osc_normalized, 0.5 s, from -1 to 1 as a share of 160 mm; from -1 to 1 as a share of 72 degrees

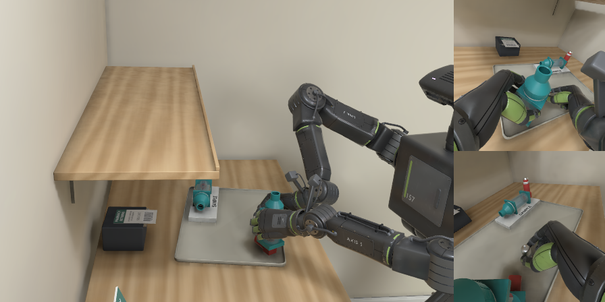R 493 -205 864, 68 -3 -74, -3 -100 1, 9, tips 15 29 125, 15 61 126, 6 43 74, -10 40 66, -22 39 59. L 497 -100 917, -30 -71 -63, -91 41 -3, 40, tips 17 -18 124, 22 -72 126, 5 -74 125, -12 -70 122, -28 -68 109. Base. Camera 1017 971 1597, -31 -87 -37, -95 32 4

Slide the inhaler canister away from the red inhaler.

[-0.012, -0.334, -0.005, -0.021, 0.350, 0.150, 1.00, 0.013, 0.088, -0.033, 0.020, -0.080, -0.036, 0.000, 0.002, -0.022, 0.001, -0.001, -0.025, 0.003, 0.006, -0.023, -0.002, -0.002, 0.001, 0.000, 0.000, 0.000, 0.47, 0.000, 0.000, 0.000, 0.000, 0.000, 0.000, 0.000, 0.000, 0.000, 0.000, 0.000, 0.000, 0.000, 0.000, 0.000, 0.000, 0.000, 0.000]
